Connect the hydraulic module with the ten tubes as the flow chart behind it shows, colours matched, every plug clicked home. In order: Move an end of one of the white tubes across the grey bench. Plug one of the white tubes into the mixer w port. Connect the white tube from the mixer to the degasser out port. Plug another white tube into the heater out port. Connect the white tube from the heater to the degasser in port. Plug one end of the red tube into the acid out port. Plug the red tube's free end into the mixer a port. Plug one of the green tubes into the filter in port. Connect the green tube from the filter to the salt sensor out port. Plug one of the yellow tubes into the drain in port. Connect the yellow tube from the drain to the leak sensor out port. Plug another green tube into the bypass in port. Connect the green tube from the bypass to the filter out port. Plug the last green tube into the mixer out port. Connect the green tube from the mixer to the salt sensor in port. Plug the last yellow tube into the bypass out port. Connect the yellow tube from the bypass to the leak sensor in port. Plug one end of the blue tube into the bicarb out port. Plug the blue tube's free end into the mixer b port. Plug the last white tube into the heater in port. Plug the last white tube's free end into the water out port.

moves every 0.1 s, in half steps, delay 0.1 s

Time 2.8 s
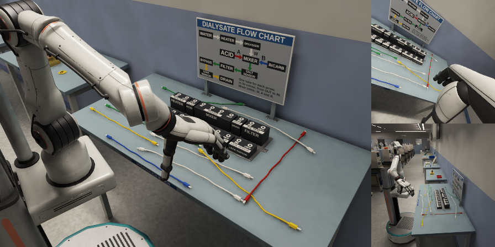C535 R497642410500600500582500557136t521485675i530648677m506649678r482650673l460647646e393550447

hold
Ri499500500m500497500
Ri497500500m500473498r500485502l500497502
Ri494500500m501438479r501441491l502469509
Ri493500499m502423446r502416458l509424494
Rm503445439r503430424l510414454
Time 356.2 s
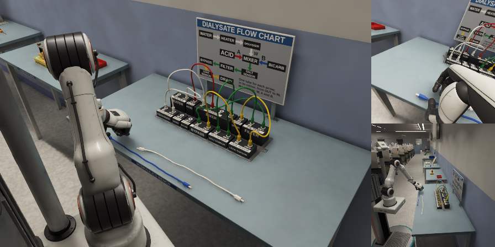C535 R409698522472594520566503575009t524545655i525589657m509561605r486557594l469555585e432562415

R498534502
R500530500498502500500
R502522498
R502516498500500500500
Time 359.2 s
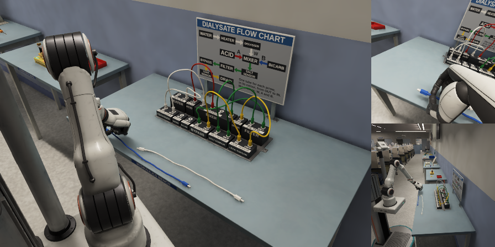C535 R408696522472594519566504575000t526556655i527575657m509561598r486557588l470557579e432562415

Rm500500496r499501496l500501497
Rm500500496r499501496l500501497
R502498498m500500496r499501496l500501497
R510490490498498496500m500501497l500501497
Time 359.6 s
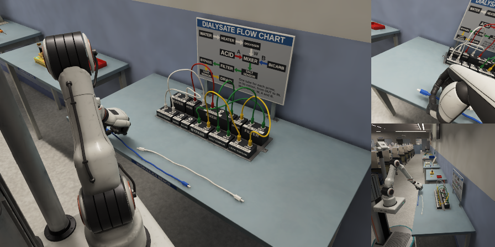C535 R408696522472594519566504575000t526556655i527575657m509561593r486558583l470558575e432562415

R521482479496494488500r500502498l500501498
R531472467492492482500m500502498
R541462461489490476500r500502499
R555454459485486470500r499502499
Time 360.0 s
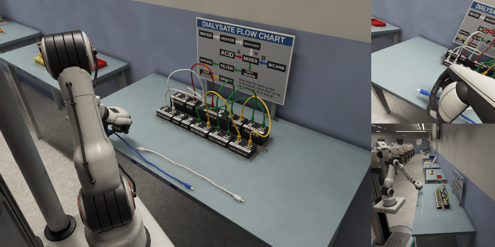C535 R412693518479597516564501577000t526556655i527575657m509563590r486559580l469560572e434559410

R565450462483482464500
R575446470481478457500
R583444480479474455500
R586446494479472453500
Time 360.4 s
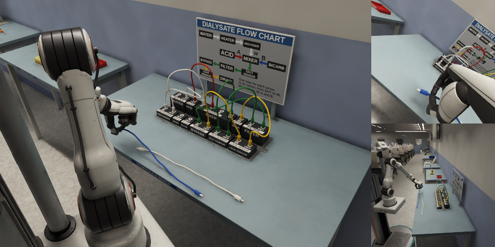C535 R427682510504600504553495585000t526556655i527575657m509563589r485561579l469560572e438555401

R590450504481472451500
R590456516483470452500
R587462524485468452500
R585468532489468452500
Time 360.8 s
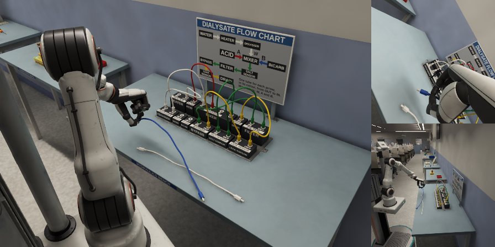C535 R448672510538592494531493595000t526556655i527575657m509563589r485561579l469560572e440554398

R585474540493466452500
R585482546495464452500
R583488550497464454500
R581496554499462454500
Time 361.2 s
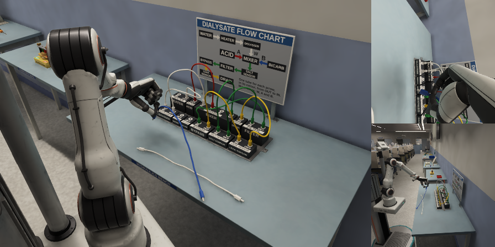C535 R468665519568573502504494600000t526556655i527575657m509563589r485561579l469560572e442555402

R581504558499462456500
R578516564499464460500
R574526566501468466500
R560548562501478478500
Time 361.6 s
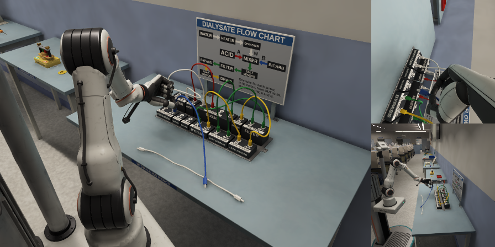C535 R486664533585549520477500597000t526556655i527575657m509563589r485561579l469560572e445559412

R545562553
R531556541502496498500
R521540529
R514524516
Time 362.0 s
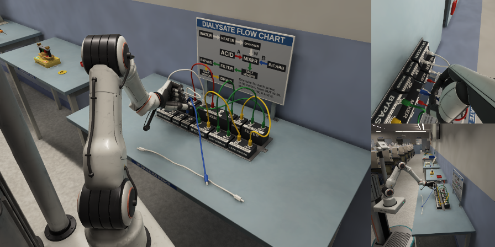C535 R497675545587540528468504595000t526556655i527575657m509563589r485561579l469560572e450568426

R506512508
R502502502502498500500
hold
hold
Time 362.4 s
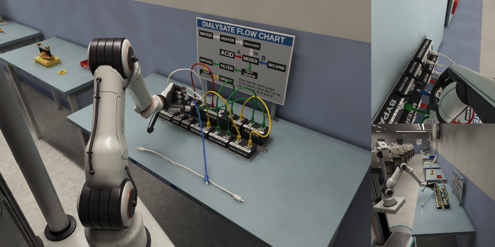C535 R499679548587540529467503595000t526556655i527575657m509563589r485561579l469560572e451570430

hold
hold
R498498498
hold
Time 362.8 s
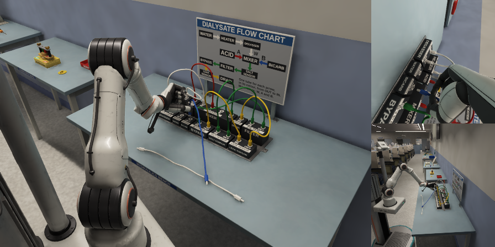C535 R499679548587540529467503594000t526556655i527575657m509563589r485561579l469560572e451570430

hold
hold
hold
R500504498506500498500
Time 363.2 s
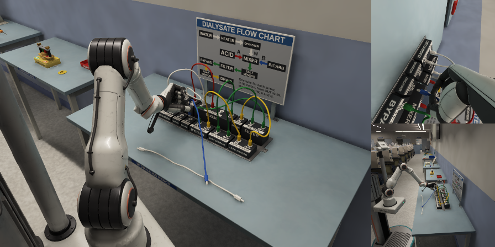C535 R499679548587540529467502594000t526556655i527575657m509563589r485561579l469560572e451570430

R500510498510500496500
R500516498
R500516498502500498500
R500516496
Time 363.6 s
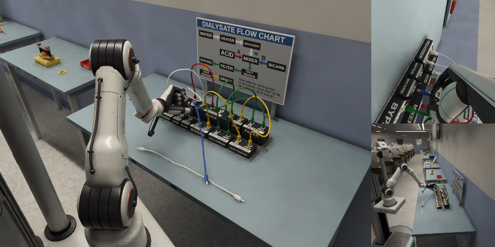C535 R499681548587537531467499594000t526556655i527575657m509563589r485561579l469560572e451572432

R500514496
R500506498
hold
hold
